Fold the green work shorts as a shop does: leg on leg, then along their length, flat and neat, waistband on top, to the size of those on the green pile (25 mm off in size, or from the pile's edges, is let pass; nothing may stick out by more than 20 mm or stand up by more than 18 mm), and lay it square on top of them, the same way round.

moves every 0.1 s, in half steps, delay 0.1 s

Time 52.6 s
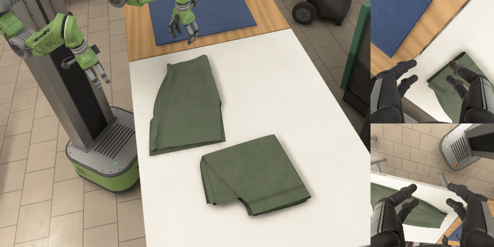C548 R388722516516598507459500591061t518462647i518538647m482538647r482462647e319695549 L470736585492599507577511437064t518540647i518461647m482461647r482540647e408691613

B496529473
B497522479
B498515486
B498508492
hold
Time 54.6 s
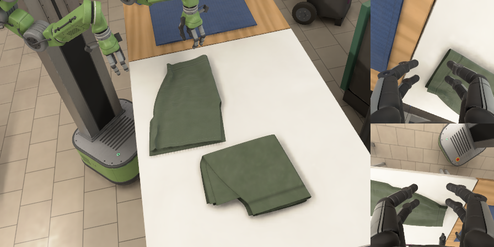C548 R408728537514599502471502596057t518464646i518536646m482536646r482464646e332696553 L477740580494600502555505417056t518536647i518465646m482465647r482536646e416693616

R568524545498506501500t500504500i500494500m500494500r500506500 L510510485493518499500t500501500
R571526546498504501500t500502500i500499500m500499500r500501500 L510512485493520499500t500501500i500498500m500498500r500502500
R572526545498504501500t500504500i500494499m500494499r500506499 L510512485493520499500
R570528544497506499500t500500501i500501500m500501500r500499500 L512510484493518499500
R567528543497506499500 L510510485495518498500t500496500i500506500m500506500r500494500
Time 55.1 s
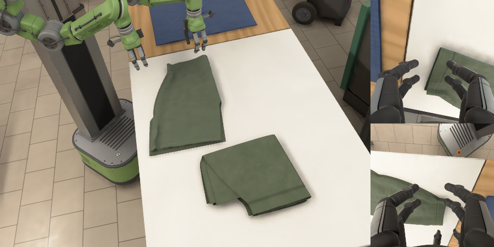C548 R426734548512599499476504597049t518467646i518532646m482532646r482468646e348697553 L481743575494600498540500409055t518536646i518465646m482465646r482536646e419693615

R564528542497504499500t500499500 L510508485495518498500t500498500i500501500m500501500r500498500
R560528540498504501500 L508510486495518498500t500495499i500507499m500507499r500493499
R557530537498504501500m500500501r500501500 L508508486493516499500t500500501i500499500m500499500r500501500
R553530535498504501500m500499500r500501500 L507508487493514499500t500501501
R549528530499504498500m500499500 L508506489495514498500i500498501r500502501
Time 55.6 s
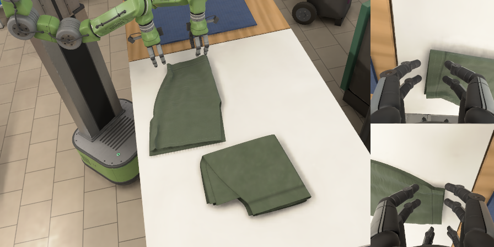C548 R443742559510599496480506598052t518466647i518534647m482534647r482467646e363697557 L484746572494600494526496404047t518532646i518469646m482469646r482531646e421694614

R544524526499504498500 L504506491497512499500
R534522520 L502504492497510499500
R520512512 L502500495497506499500
R505504504
hold
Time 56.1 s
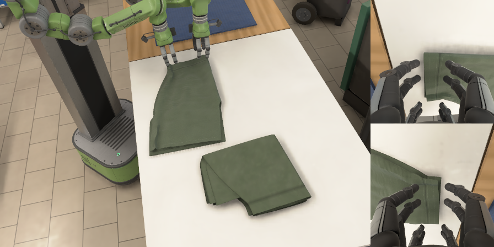C548 R452748564509599495482507598052t518466646i518534647m482533647r482467646e370697559 L485748570493599492518493402050t518533647i518467647m482467646r482533647e422694613

Re504512500
hold
hold
hold
hold
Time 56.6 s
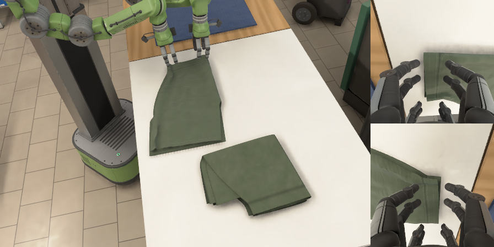C548 R452747564510599495482507598052t518466646i518534647m482533647r482467646e369698559 L485748570493599491518493402050t518533647i518467647m482467646r482533647e422694613

R496500497 L495498498
R495500496
hold
L497498499
hold
hold
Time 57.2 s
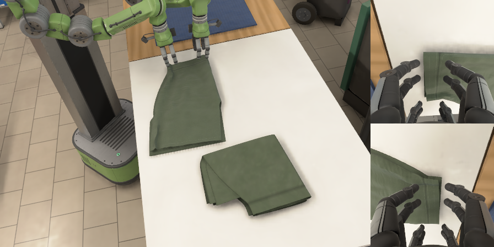C548 R451748564510599495482507598052t518466646i518534647m482533647r482467646e369698559 L485748569493599491518493402050t518533647i518467647m482467646r482533647e422694613

R499510498 L497510499
R501522497 L497522499
R500530496 L497530499
R502530495 L497528499
R502530495 L497528499
R500528496 L496528497
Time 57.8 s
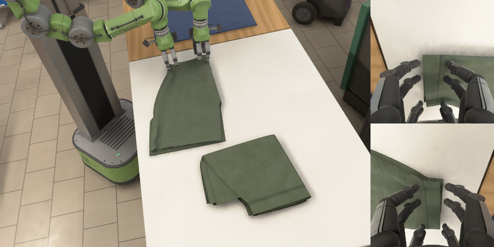C548 R452754563510599495482507598052t518466646i518534647m482533647r482467646e370700558 L485754569493599491518493402050t518533647i518467647m482467646r482533647e422697613

R499520498 L497522499
R497514499 L496514500
R497510499 L497510499
R497510499 L497510499t500500499
R497510499 L497510499
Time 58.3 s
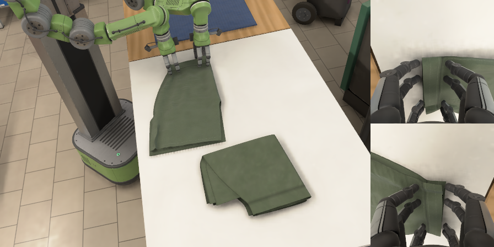C548 R452759562510599495482507598052t518466646i518534647m482533647r482467646e369701558 L485759569493599491518493402050t518533647i518467647m482467646r482533647e422698613

R497510499 L496510502
Rt500501500 L496510500
R496510497498500501500i500500501 L497510499t500499500
Ri500501501 Li500499501
Lt500499501
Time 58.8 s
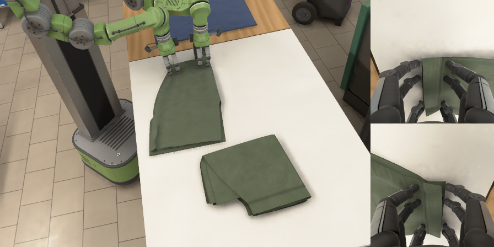C548 R453759563510599495482507598050t518467646i518533646m482533647r482467646e370701558 L485759569494599492518493402050t518533646i518467646m482467646r482533647e422698613

Rt500503500i500499501m500498500r500502500 Lt500498501i500502501m500502500r500498500
Rt500505499i500493500m500492499r500508499 Lt500495500i500507500m500508499r500492499
R498508496t500514497i500480496m500479495r500521495 Lt500485496i500522495m500522494r500478494
Rt500522493i500468490m500468489r500531489 Lt500477492i500533489m500532488r500468488
Rt500516496i500477494m500479493r500521493 Lt500483495i500522493m500521493r500478493
